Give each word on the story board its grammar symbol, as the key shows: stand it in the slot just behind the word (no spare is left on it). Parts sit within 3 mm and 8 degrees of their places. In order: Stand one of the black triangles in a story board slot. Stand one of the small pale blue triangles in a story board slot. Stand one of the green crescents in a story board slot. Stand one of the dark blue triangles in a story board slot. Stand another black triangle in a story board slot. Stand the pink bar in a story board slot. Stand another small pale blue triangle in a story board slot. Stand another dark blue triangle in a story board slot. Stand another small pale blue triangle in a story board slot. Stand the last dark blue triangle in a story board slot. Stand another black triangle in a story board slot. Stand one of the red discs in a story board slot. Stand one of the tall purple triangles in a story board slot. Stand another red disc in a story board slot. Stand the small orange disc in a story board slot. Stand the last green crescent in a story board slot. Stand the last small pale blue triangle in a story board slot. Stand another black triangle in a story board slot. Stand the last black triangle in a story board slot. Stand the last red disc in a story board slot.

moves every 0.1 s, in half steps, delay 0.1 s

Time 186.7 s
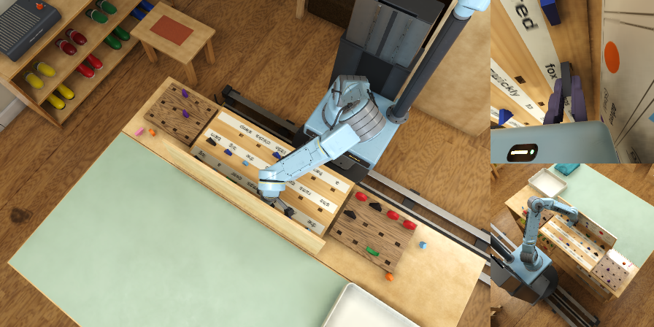C569 R502829336493599490443488418011e568729364

R500510500
R500512500
R500512500
R501512498
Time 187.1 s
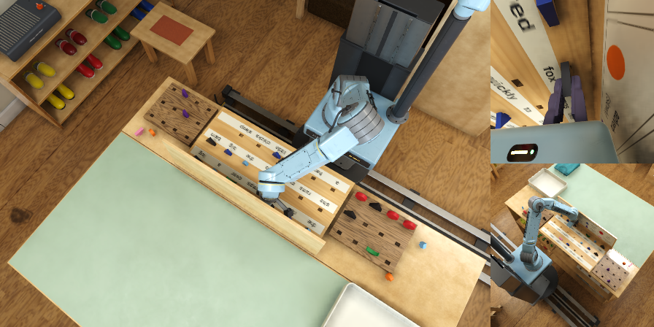C569 R502831337492599490444488418011e567730363

R500512497
R500508497
hold
hold
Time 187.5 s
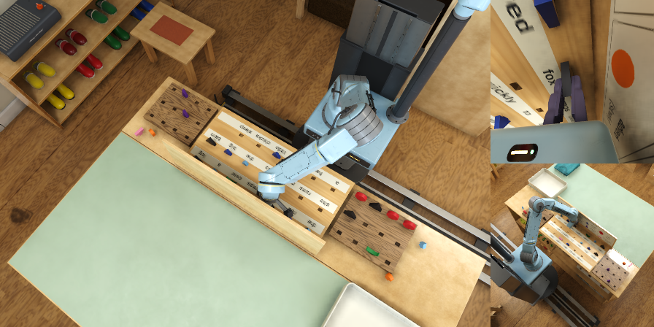C569 R502833336493599491443488418011e566731362

R500500500500500500500
hold
hold
hold
R500500500500500500511
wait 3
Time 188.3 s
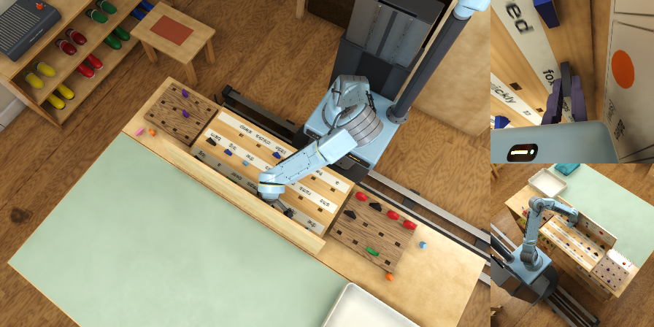C569 R502833336492599491443488419018e566731362

R500500500
R498500499
R498498496
R500476497
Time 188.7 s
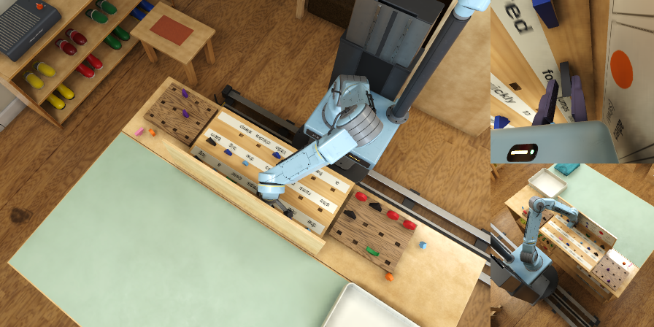C569 R502833336493599491443488419022e566732362

R501448498
R528438495
R563450487501500498500
R596472481
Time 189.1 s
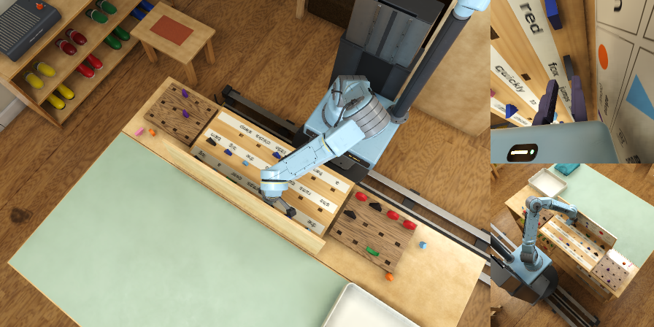C569 R508822335493599491443489418022e574726367

R616490480503500497500
R626500477
R627500476503500497500
R626500477504500498500
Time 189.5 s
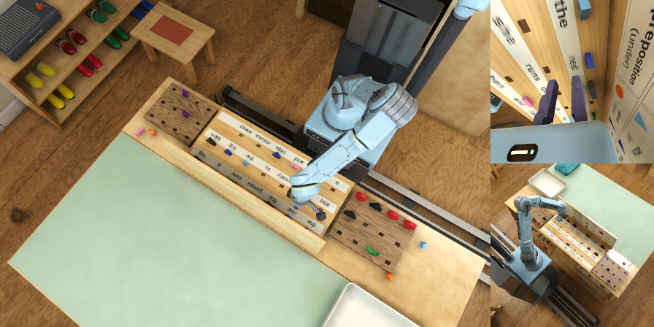C569 R535821330495600492443491418022e591722372

R626502477504500498500e584502518
R627502476503498497500e583504520
R626502477503500497500
R626500477503500497500
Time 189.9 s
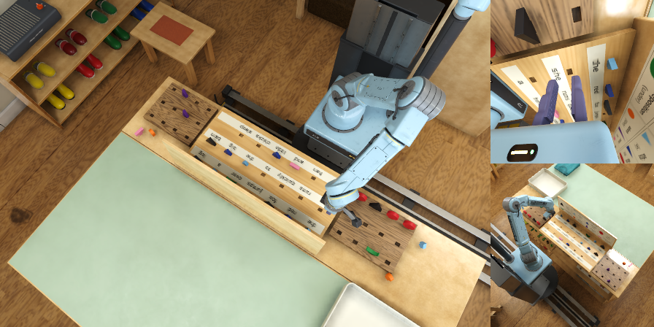C569 R562821324496600495443493418022e609722376

R629500477504500498500
R626500477504500498500
R624502476503500497500
R624502476
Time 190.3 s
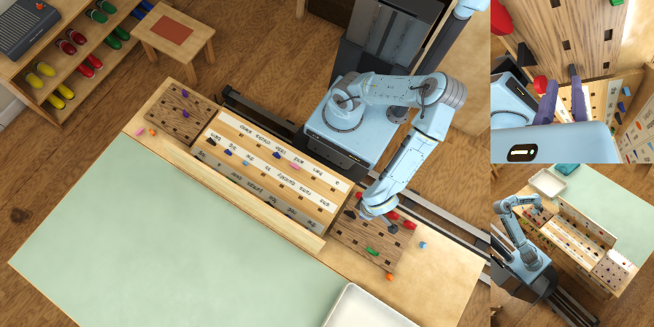C569 R589821319498600497443496418022e624726381

R627502476503498497500
R626500477
R619502477503500497500
R589512483
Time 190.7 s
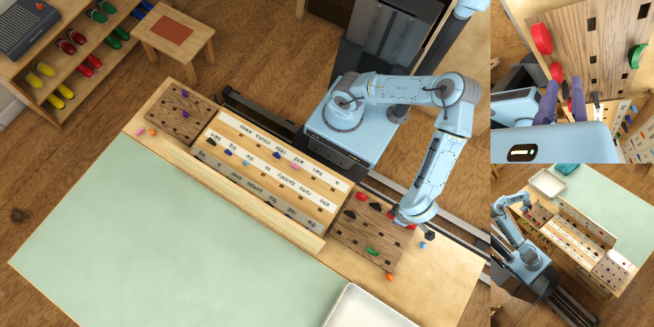C569 R613821315499600499443498418022e633729384

R555524491501500498500
R524520496
hold
hold
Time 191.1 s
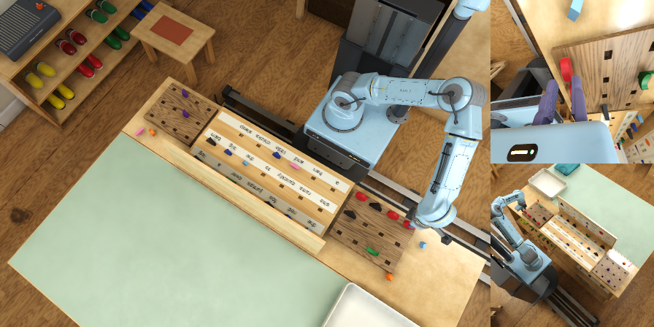C569 R624825313500600500443500418022e639735383

hold
hold
R500514500
R501526498e512516492
R501532498
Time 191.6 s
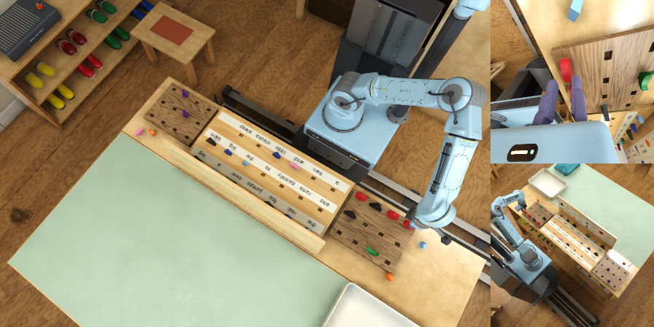C569 R624826313500600500443500418022e639735383

R502528501
R500522503
R502512504500500500478
R500506503
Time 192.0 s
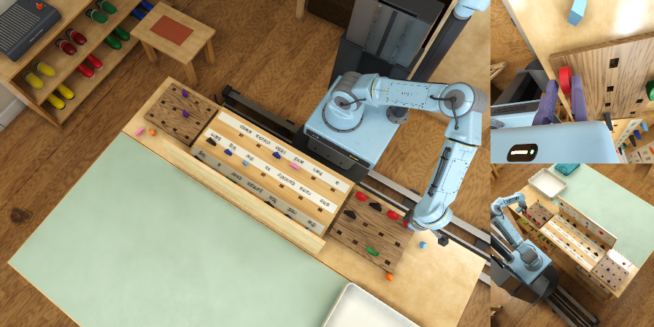C569 R624832313500600500443500418022e642738381

hold
hold
hold
hold
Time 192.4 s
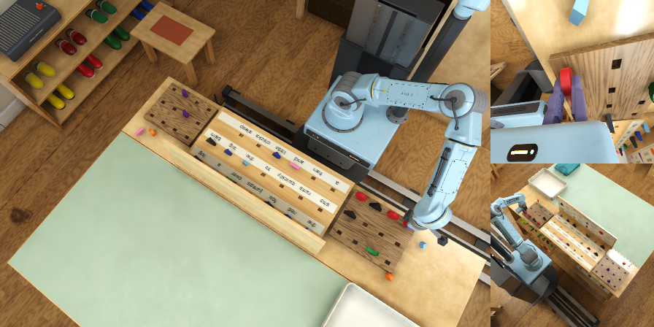C569 R624832313500600500443500418012e642738381

R500496500
R499472502
R493444502
R472432508
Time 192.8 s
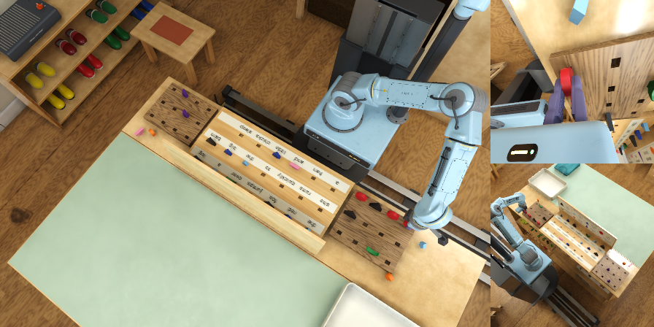C569 R624830313500600500443500418011e641737382

R449436517
R417458530499500502500
R394482536
R381496539499500502500
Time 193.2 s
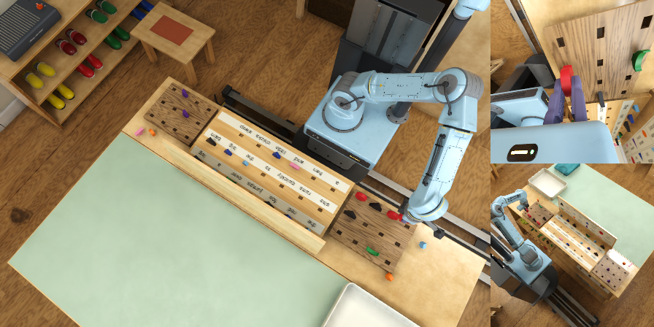C569 R613817317500600499443499418011e633727387

R380498541497500503500
R380500541497500503500e446474499
R380500541497500503500e444478495
R382500542e441478492
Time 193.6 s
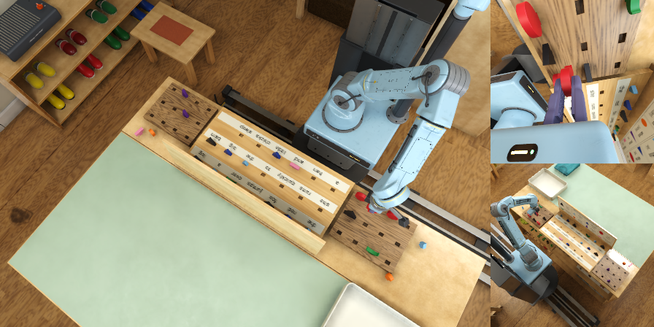C569 R584817327498600497443496418011e618719387

R380498543499500502500e435480490
R381500539497500500500
R381500539496500502500
R380500541
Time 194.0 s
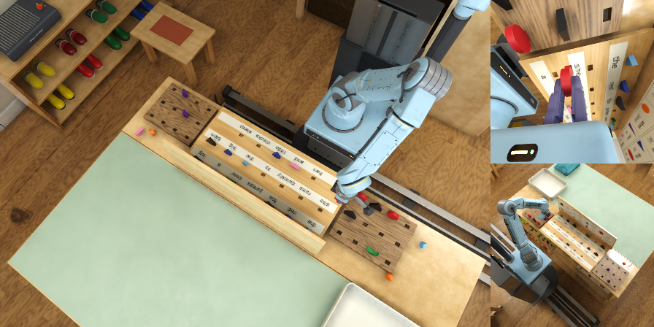C569 R561817335498600495444495418011e606716385

R383500540497502503500
R381500539
R380498541497500503500
R380498538
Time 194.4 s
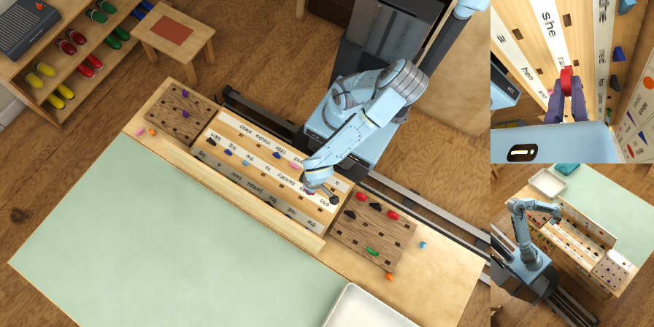C569 R535817344496600493443492418011e591714383

R378500534497500503500
R377500522
R377502510497500503500e423532467
R383512499e423540461
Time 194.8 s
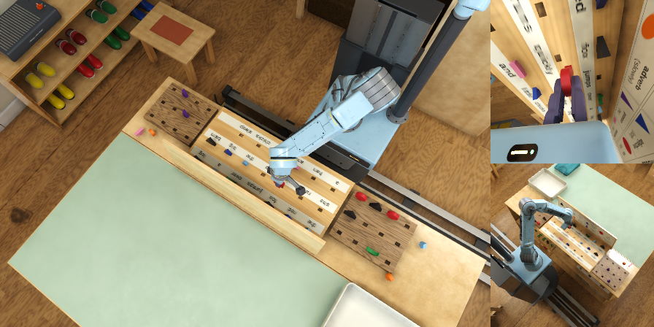C569 R509817351494599492444490418011e573717379

R400524492496500502500e426542464
R434536492e443536471
R471542494
R493528496
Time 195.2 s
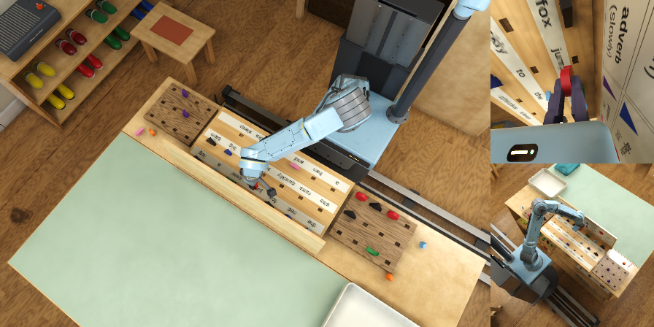C569 R488821351494599490444488418011e558725371

hold
R502500501
hold
hold
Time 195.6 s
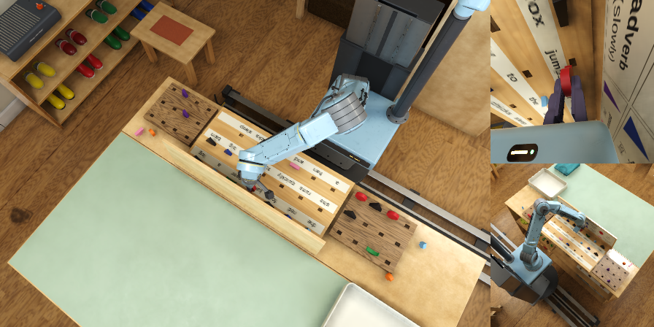C569 R487825351493599489444487418011e556727370

R500504497
R498506493
R498508493
R497508495500502500500
R495508493
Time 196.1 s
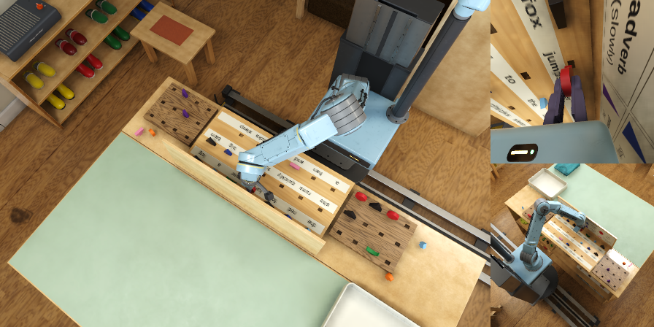C569 R486826350493599489444487418011e555728369

R498508493
R498508496
R498508499
R500510500
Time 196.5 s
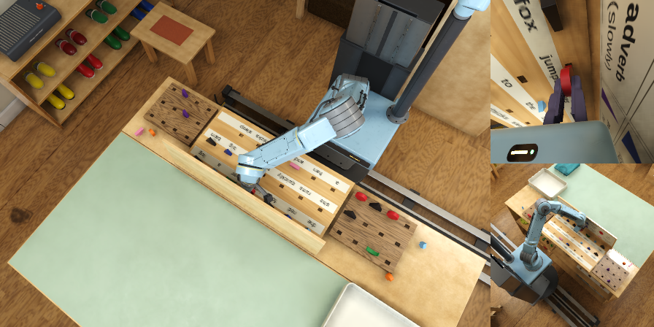C569 R486828349493599490443487419011e555730368

R501510498
R500512500
R501514498
R501512498
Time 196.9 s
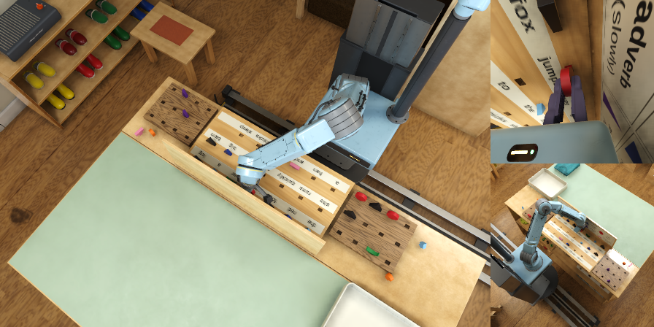C569 R486831349493599490443487419011e554731367

R500510500
R500508500
hold
hold
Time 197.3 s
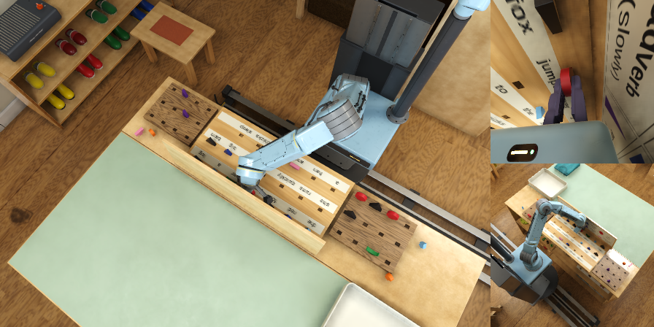C569 R485832348493599490443487419011e553731366

R500500500
hold
hold
hold
R500500500500500500511
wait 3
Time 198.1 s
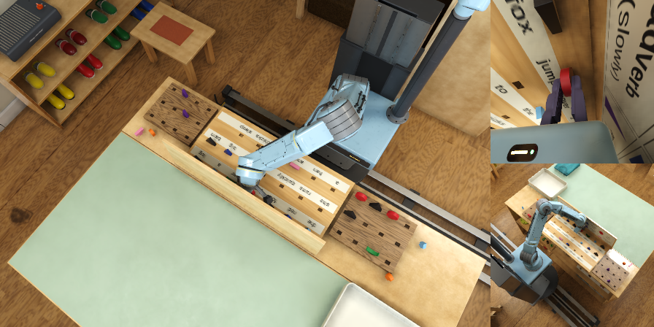C569 R485832348493599490443487419019e553732366

hold
R500500500
R500498497
R498478499
R496452502
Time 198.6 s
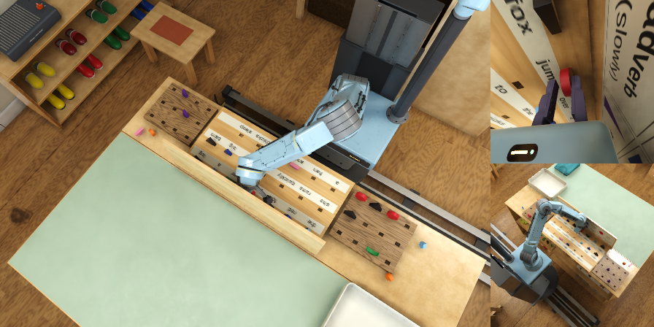C569 R485830348493599490443488419022e554731367

R478446526
R457458555503500500500
R438476581504500498500
R429490592503500497500
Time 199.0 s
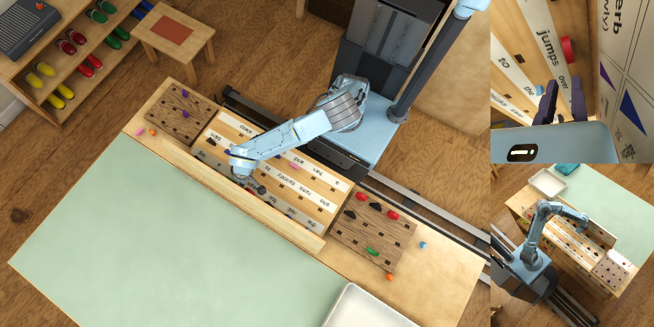C569 R479821356493599491443488419022e552727371

R424498598503500497500
R424500598504500498500
R425500599505500497500
R424498601e431522533
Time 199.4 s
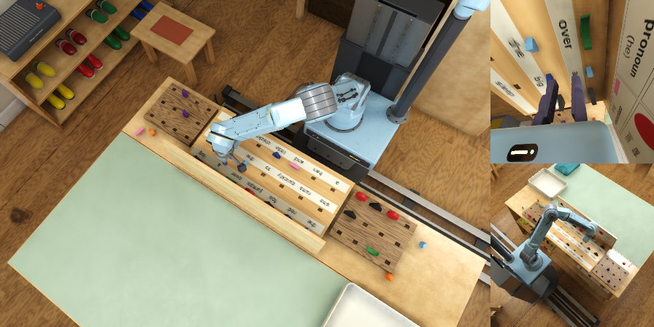C569 R461820380496600494443493418022e534729381

R424498598504500498500
R422498599504500498500
R424498598504500498500
R424496601504500498500
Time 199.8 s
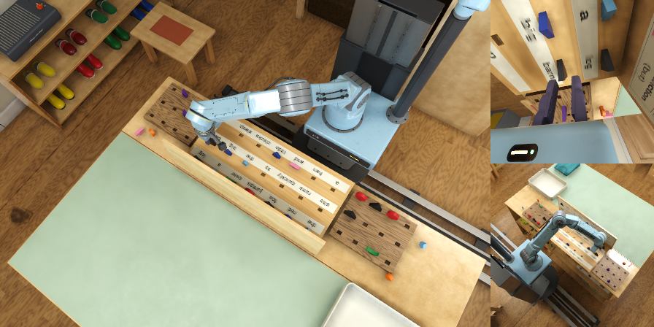C569 R446820399497600496443495418022e523734387

R426498595
R424498598503500500500
R426498597504500498500
R429500592
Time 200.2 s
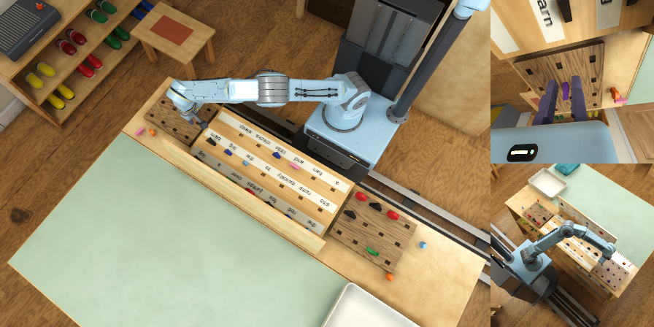C569 R430819420499600499443498418022e508742400

R448510569501500498500
R469522540
R486520517
R495510506
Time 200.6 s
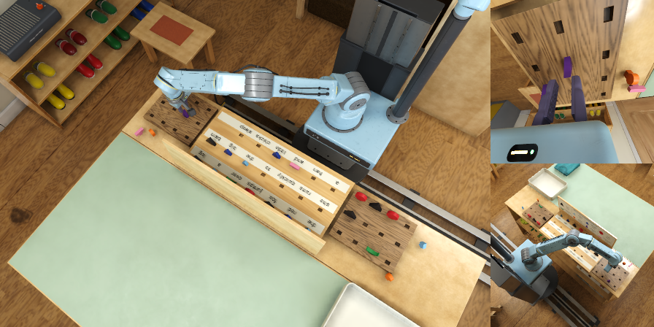C569 R420822433500600500443500418022e497751411

hold
hold
R501518498
R501538498
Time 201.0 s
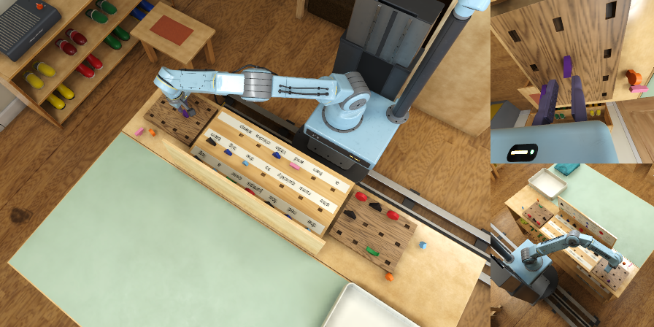C569 R420824434500600500443500418022e496753411

R500548497
R500542500
R502528501e495516491
R502516504502500501478e498510490
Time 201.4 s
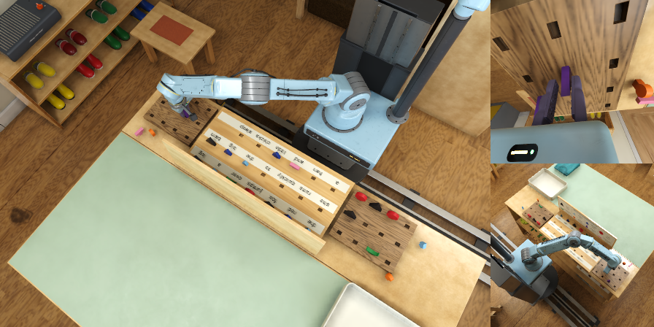C569 R420833434500600500443500418022e494756410

R502506501e500500497
Re499498502
hold
R500500500
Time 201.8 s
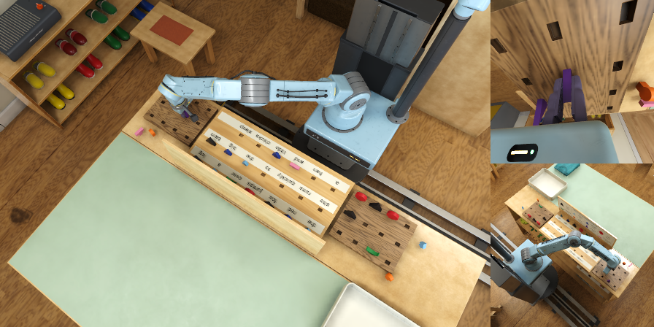C569 R420834434500600501443500418012e495756410

hold
R500496500
R503472497
R512450489
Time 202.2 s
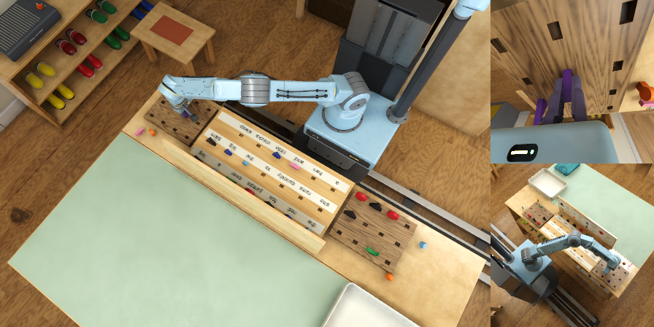C569 R421833434500600501443500418011e495756410

R544454466
R574476442
R592490428
R598496426
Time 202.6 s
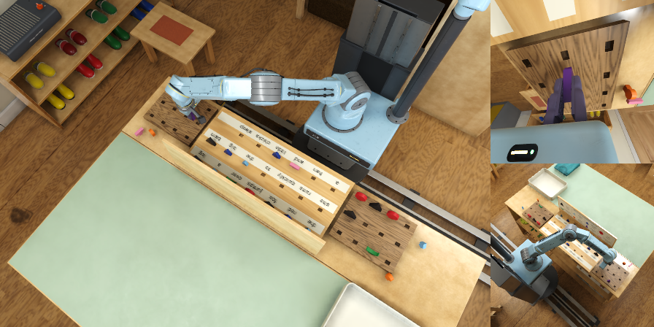C569 R434825423499600500443500418011e507742401

R600498424500500497500e577448439
R601498423
R598498423
R600498424
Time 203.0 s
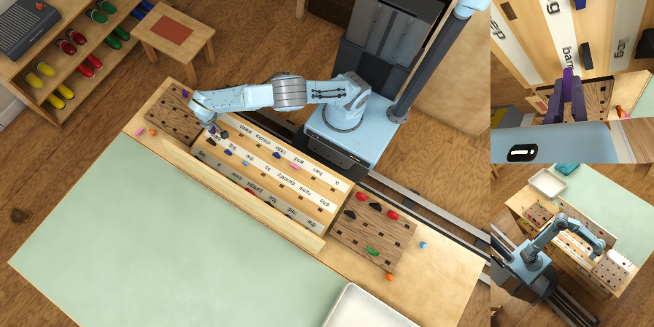C569 R453825408500600500443500418011e520734391

R598498423
R598498423
R598498423
R600498424
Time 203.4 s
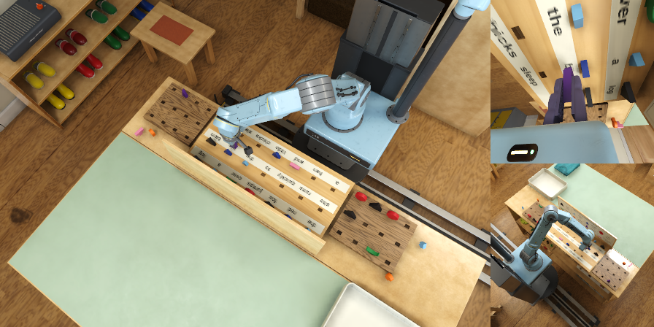C569 R474824392500600500443500418011e537725384

R601500423e587480474
R598500423
R597498425
R600498424
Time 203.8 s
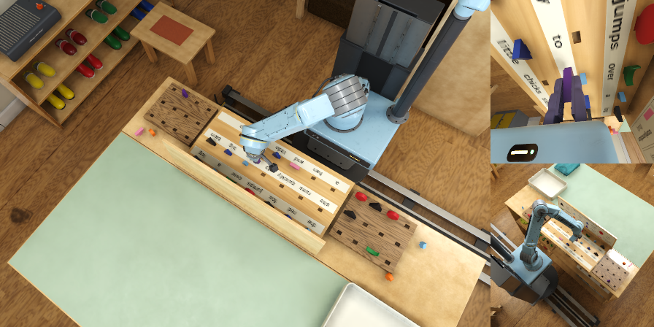C569 R498824373500600500443500418011e560720378

R598498423
R598498423
R598498426
R597498425500500500500e580506489
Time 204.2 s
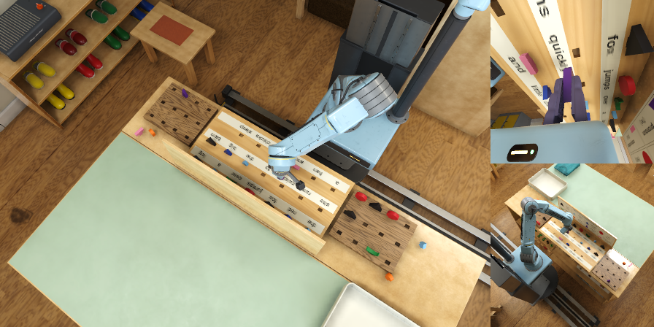C569 R520823356500600500443500418011e577718376

R597498425
R597500425
R596500426
R589502431
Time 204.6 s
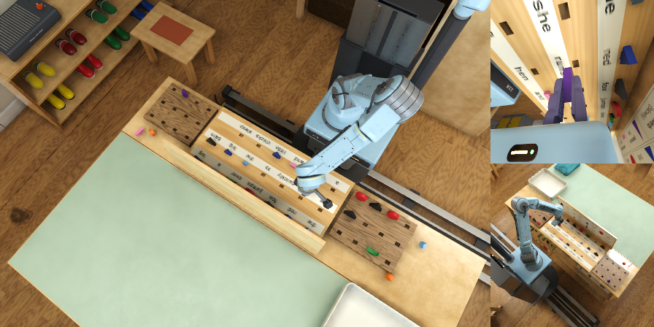C569 R538823341500600500443500418011e590720375

R561512452
R536522473
R514518486
hold
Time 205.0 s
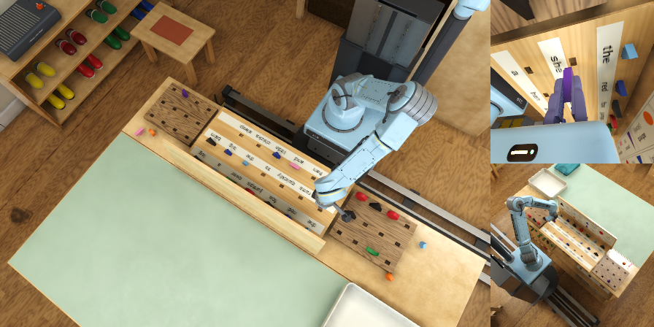C569 R550826332500600500443500418011e599723372

hold
hold
hold
R498504499
R497506497
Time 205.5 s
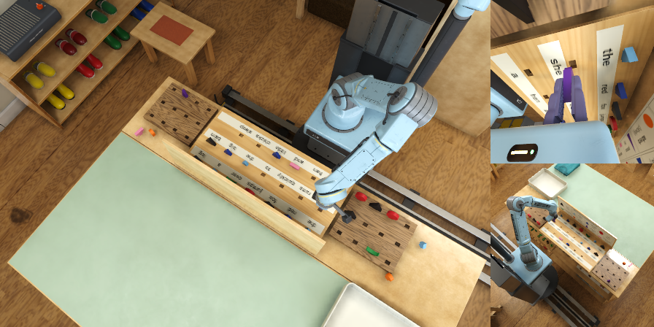C569 R550827332500600500443500418011e600724371

R497508495
R498508496500498500500
R497510497
R495508496
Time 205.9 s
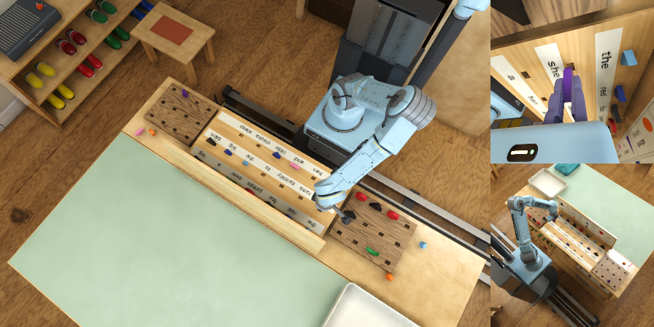C569 R550828331500600500444500417011e599725370

R498508496
R501508498
R500510500
R500510500
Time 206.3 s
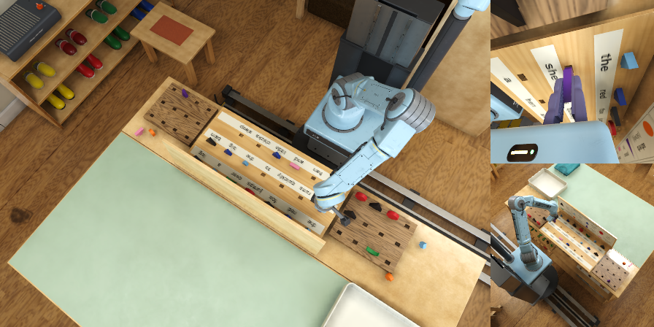C569 R549830330500600500444500417011e599726368

R500510500
R499512502
R500512500
R500512500
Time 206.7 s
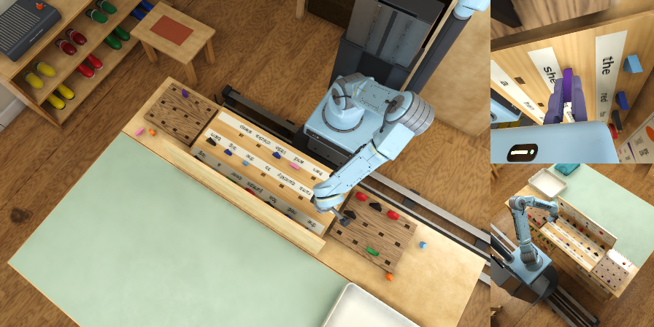C569 R549833330500600500444500417011e598727367

R500510500
hold
hold
R500500500
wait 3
R500500500500500500511
hold
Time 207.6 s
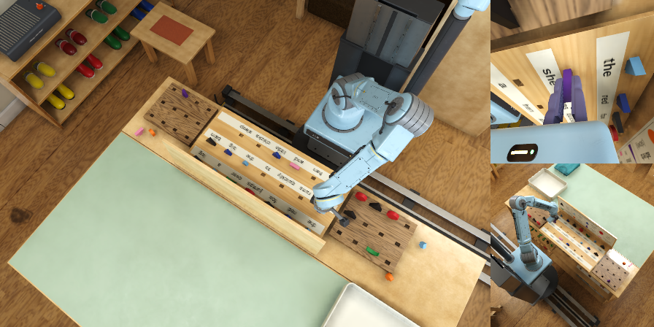C569 R549834330500600500444500417011e598727366

hold
hold
hold
R498498499
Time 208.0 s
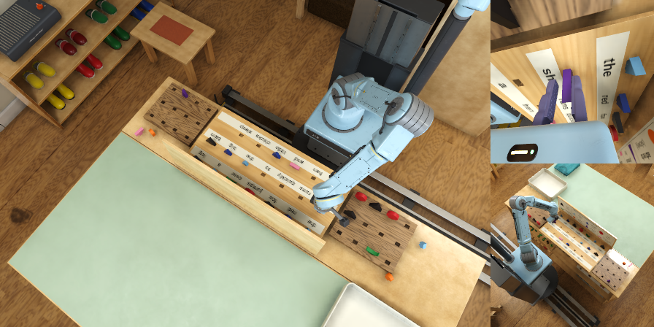C569 R549834330500600500444500417022e598727366

R500490497
R500464497
R506440499
R521432497
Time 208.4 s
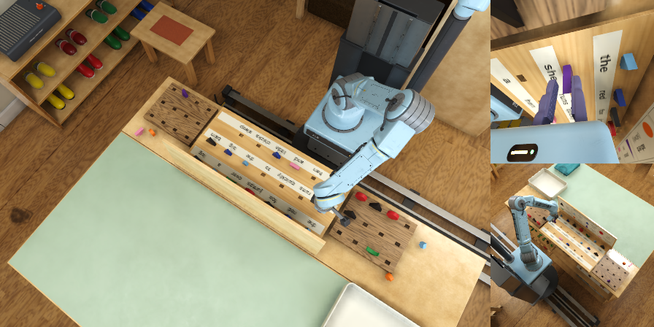C569 R549828330500600500444500417022e598726368

R548442493
R586468488
R614494486
R625506485
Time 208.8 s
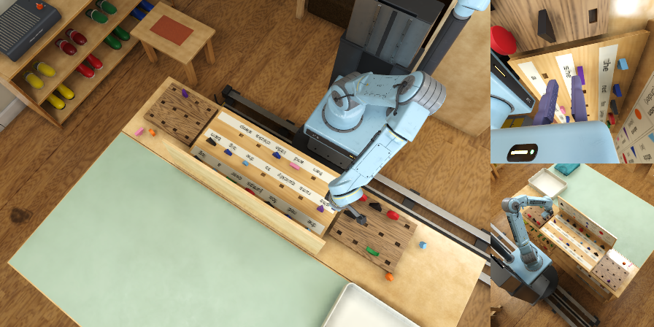C569 R567819328500600500444500417022e609720379

R624506486
R625506485e574516523
R625508485500502500500e573522522
R623508483
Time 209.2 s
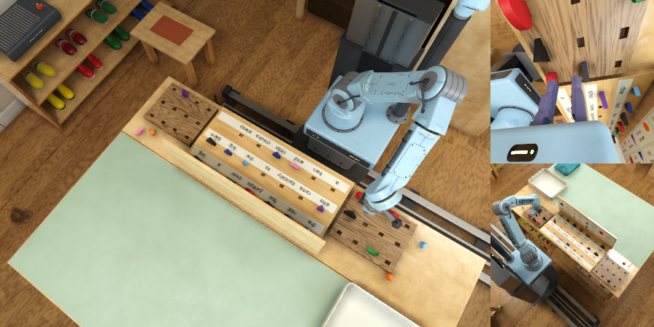C569 R594820324500600500443500418022e625723385

R608510486500500500500
R576520490
R541526495
R515516497
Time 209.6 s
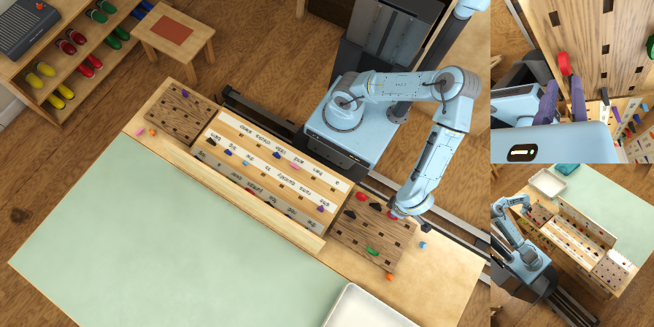C569 R611824322500600500443500418022e634728386

hold
hold
hold
R500514500
R500526500
